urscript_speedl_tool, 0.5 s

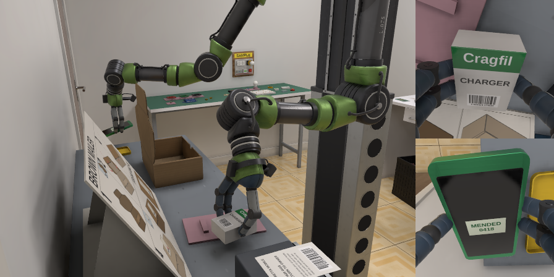R -386 369 1285, -5 100 -3, 41 -1 -91, 64, tips 0 -40 145, 12 41 146, -12 41 146. L 41 388 599, -23 97 -12, 49 0 -87, 49, tips 0 33 145, 12 -33 146, -12 -33 146. Base. Camera 1376, -1 32 95, 100 4 0

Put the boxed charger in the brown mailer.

speedl(in_tool([-0.057, 0.150, 0.039, -0.02, -0.24, 0.02]), a=5) # right
rq_move(155) # right
set_thumb([0.000, 0.000, 0.000]) # right
set_index([0.000, 0.000, 0.000]) # right
set_middle([0.000, 0.000, 0.000]) # right
speedl(in_tool([0.000, 0.000, 0.000, 0.00, 0.00, 0.00]), a=5) # left
rq_move(186) # left
set_thumb([0.000, 0.000, 0.000]) # left
set_index([0.000, 0.000, 0.000]) # left
set_middle([0.000, 0.000, 0.000]) # left
set_base([0.000, 0.000, 0.000])
